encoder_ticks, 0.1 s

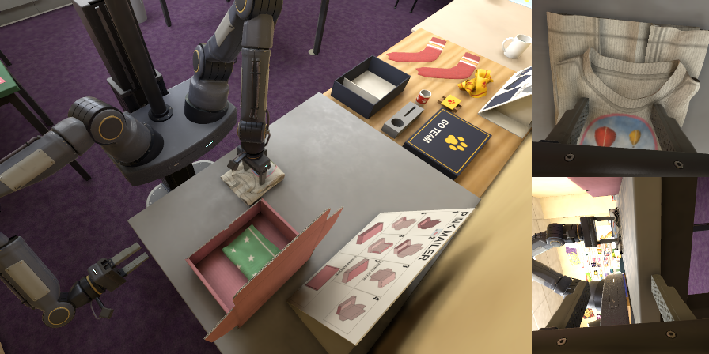R joints 75 69 36 78 9 92 -47, 354 -328 22, 0 100 -4, 0 -4 -100, 69. L joints -20 41 -4 120 -36 30 -40, 374 101 23, 0 1 -100, -100 0 0, 70. Torso joints 503. Base. Camera 789 -251 832, -39 39 -83, 68 73 2
2904,2838,2461,2933,2154,3093,1513,69,1825,2520,2006,3409,1635,2387,1595,70,503,0,0,2048

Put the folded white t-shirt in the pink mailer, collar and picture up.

2904,2837,2461,2939,2155,3089,1512,69,1776,2544,2013,3402,1646,2386,1643,70,503,0,0,2048
